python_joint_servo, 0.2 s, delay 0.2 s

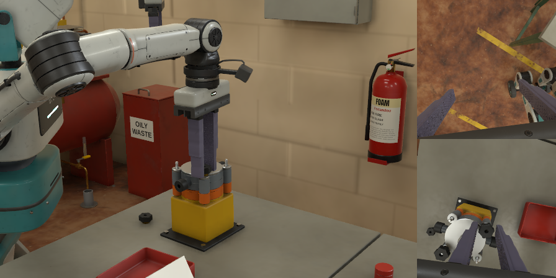R joints 128 33 -114 88 -59 90 80, 481 -182 164, 0 0 -100, -53 -85 0, 36. L joints 3 136 10 86 136 -102 5, 351 445 296, 0 0 -100, 0 -100 0, 128. Torso joints 229. Camera 484 -1299 572, 1 95 -30, 100 -1 -2
right.servo_j([2.233, 0.574, -1.996, 1.531, -1.025, 1.570, 1.397])
right.gripper.move(0.036)
left.servo_j([0.044, 2.371, 0.172, 1.509, 2.377, -1.778, 0.081])
left.gripper.move(0.128)
torso.move(0.229)

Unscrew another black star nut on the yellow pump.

right.servo_j([2.326, 0.531, -2.143, 1.533, -0.930, 1.490, 2.278])
left.servo_j([0.045, 2.370, 0.171, 1.511, 2.376, -1.776, 0.082])
